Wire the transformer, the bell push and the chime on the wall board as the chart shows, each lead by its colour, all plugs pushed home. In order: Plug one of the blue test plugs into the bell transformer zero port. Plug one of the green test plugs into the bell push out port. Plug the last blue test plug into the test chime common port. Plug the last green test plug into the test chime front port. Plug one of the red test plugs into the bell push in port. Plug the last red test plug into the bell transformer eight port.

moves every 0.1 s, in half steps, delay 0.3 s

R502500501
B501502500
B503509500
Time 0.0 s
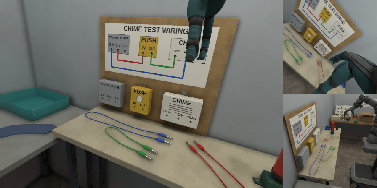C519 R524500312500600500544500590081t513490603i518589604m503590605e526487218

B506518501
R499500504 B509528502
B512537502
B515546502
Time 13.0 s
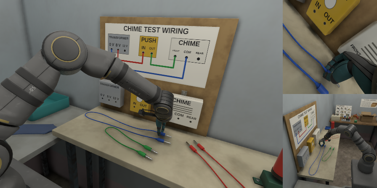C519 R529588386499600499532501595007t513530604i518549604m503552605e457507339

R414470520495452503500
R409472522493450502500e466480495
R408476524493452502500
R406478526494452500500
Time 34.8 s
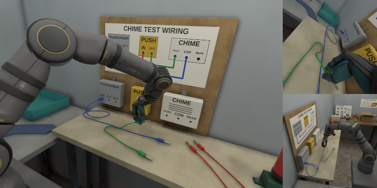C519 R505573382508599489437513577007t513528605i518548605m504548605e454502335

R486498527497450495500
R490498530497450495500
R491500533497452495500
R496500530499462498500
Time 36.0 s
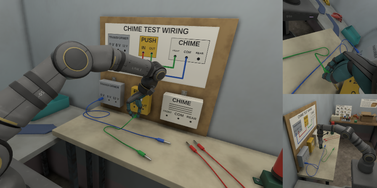C519 R501573393518598493406519527008t513527605i518548605m504548605e458512343

R514498531498492499500t499507498i500499500m500497498
R514498531498494499500
R512498524i500498499m500496498
R509500519t499508498i500496499m500495498
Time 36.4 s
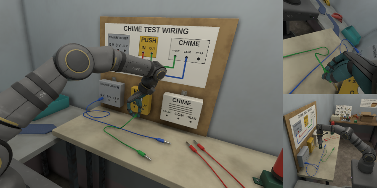C519 R502573394518598493405520525008t513527605i518547604m504547605e459514344

R506500516
R506500514
R506500514
R508498515502500499500
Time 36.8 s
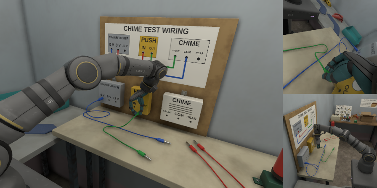C519 R504572399519598492405520523008t513527605i518548605m503548605e463521347

R506498514504500499500t500507498i499498499m501496498
R507498512
R504500509504500499500t500506498i500499499
Rt500507498i500498499
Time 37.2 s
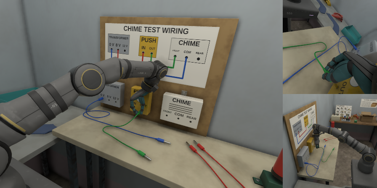C519 R505573401519598492405520523008t512527605i518548605m503548605e465525348

Rt499509497i500495498m500494497
R501500502t499512496i499492497m500492496
Rt499513496i499491497
hold
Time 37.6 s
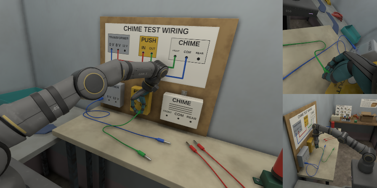C519 R505572402519598494405520523008t513528605i518549605m504549605e466527348

Rt501523491i499485494m500488495
R503498503t504536480i498477487m501484491
Rt505540475i498474485m501482490
R505500504t506542473i498476486m502485492
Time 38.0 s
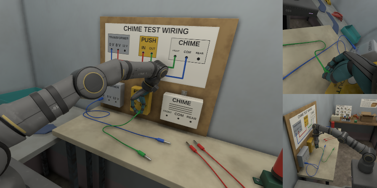C519 R505572402519598494405520523007t513528605i518548605m504549605e466527348

R505500505502500499500
R505502505505500497500i498475486m501484492
R504502507512500495500i498475485
R504502507517500492500
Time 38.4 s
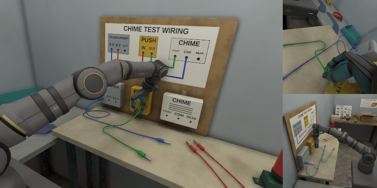C519 R506572402519598494405520523005t514530605i518547604m504548605e466527348

R506502508522500489500
R506502510524500488500
R506502514522500489500
R509502519
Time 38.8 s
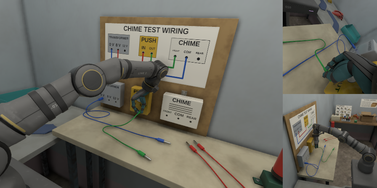C519 R506573403521598499405521524005t514530604i518548605m502549606e465524348

R512502524509502496500
R513502527
R515502529
R511502526
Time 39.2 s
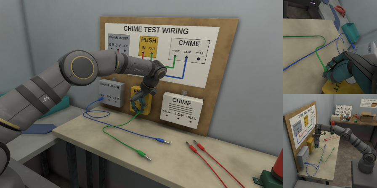C519 R506573404526596510406523526005t514531604i519548605m502549606e461516345

R511502522
hold
R508502517502500499500
Rt505540473i497473484m503482490
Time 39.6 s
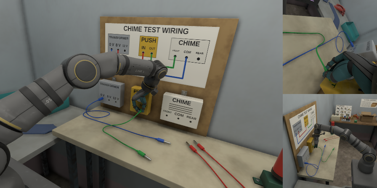C519 R508573406527596511406523526005t514531604i519548605m502549606e463519346

R508504517
hold
Rt503532482i497479490m502486493
R506502510t501512496i499492497m501495498
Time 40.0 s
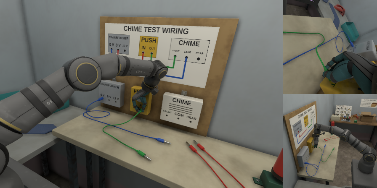C519 R508572407526596510406523526005t515531604i519548605m502549606e463521346

R503502505t500499500i500501500m499500500
R501504502m499501500
R500502500t499498500i499501500m499501500
R497492495500502500500t499498499i499501499m500502499
R492480492t499495499i499504499m500506499
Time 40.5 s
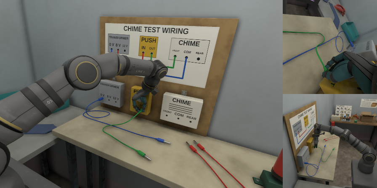C519 R508572407527596511406523526008t516530604i520551605m502551607e463520346

R488468482497506503500t498491500i499509500m501508499
R485460473496510505500t498493500i499508500m501506499
R482458460493520510500i499503501e476460481
R479460447490528514500t499499500i499499500m501500500e473454476
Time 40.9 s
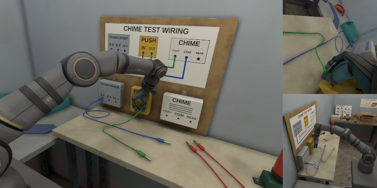C519 R507571406527596511407523527016t515526604i519554605m502555606e462517345

R479468440488534520500e474456474
R478476438488536522500e477458469
R481482443490536522500
R481486447490534520500
